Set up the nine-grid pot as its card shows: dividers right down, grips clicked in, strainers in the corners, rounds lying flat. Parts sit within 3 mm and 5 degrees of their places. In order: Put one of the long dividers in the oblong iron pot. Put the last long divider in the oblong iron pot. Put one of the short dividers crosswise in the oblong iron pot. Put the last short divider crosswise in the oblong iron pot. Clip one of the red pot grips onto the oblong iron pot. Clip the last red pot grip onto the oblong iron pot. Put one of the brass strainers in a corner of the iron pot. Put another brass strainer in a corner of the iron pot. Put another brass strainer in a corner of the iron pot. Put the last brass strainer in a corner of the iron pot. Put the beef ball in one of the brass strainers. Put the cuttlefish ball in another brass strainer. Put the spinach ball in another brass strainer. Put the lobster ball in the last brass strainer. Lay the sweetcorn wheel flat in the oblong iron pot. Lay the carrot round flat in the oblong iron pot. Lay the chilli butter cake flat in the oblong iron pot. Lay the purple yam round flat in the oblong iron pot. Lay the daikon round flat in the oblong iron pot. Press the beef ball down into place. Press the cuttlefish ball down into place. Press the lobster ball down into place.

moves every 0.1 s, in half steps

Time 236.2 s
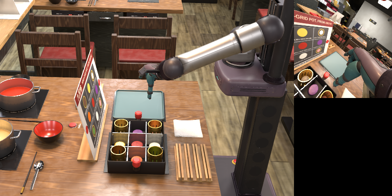C532 R503701601477595523468471590068t515489623i516603625m506543574r490540565l478539559e607625573

hold
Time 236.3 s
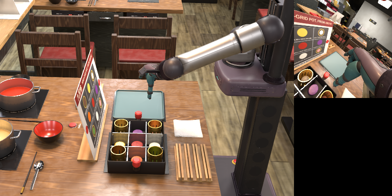C532 R503701601477595523468471590068t515489623i516603625m506543574r490540565l478539559e607625573

done
